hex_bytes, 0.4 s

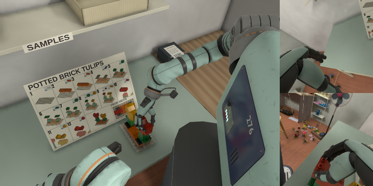R 59 716 461, 22 91 -35, -85 1 -53, 26, tips 13 19 104, 20 57 105, 5 58 105. L -138 518 154, 0 100 0, 99 0 -16, 81, tips 13 10 103, 18 -89 104, 3 -90 105. Base. Camera 1630, 3 75 66, 100 -4 0

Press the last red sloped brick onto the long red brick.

7C87FD86F800800800DF480D8587C17FB7DD7ED7FE7E37F57FE8067FE800800800000800800800800800800800800800800800800
